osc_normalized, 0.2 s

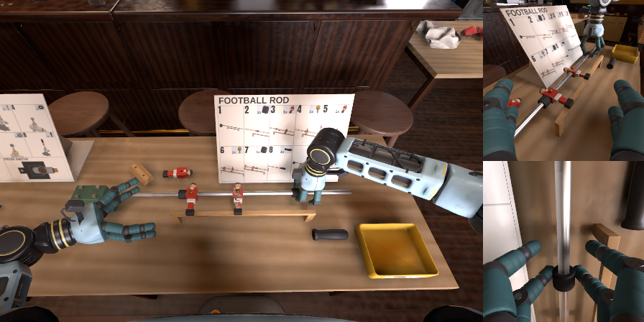R 442 -190 79, 0 1 -100, -100 -2 0, 50, tips 19 -33 131, 19 33 131, -19 19 134, -19 -18 134. L 343 240 193, 49 -83 -27, -86 -51 0, 112, tips 19 66 131, 19 -66 131, -19 -66 131, -19 66 131. Base. Head 0 54. Camera 125 0 690, 58 0 -81, 0 -100 0

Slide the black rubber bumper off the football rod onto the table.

[0.004, -0.297, -0.002, 0.000, 0.000, 0.000, 0.11, 0.000, 0.000, 0.000, 0.000, 0.000, 0.000, 0.000, 0.000, 0.000, 0.000, 0.000, 0.000, 0.000, -0.002, 0.000, 0.000, 0.000, 0.000, -1.00, 0.000, 0.000, 0.000, 0.000, 0.000, 0.000, 0.000, 0.000, 0.000, 0.000, 0.000, 0.000, 0.000, 0.000, 0.000, 0.000, 0.000]
